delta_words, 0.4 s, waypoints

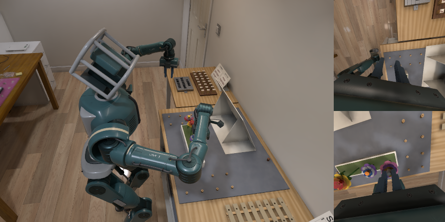R 178 819 736, 0 100 0, 14 0 -99, 13. L 24 723 1219, 0 100 0, 98 0 -20, 30. Base. Camera 1000, 1 64 77, 100 -2 0

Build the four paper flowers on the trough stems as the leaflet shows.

R down 8 tipaway 0 close 13 B500500500
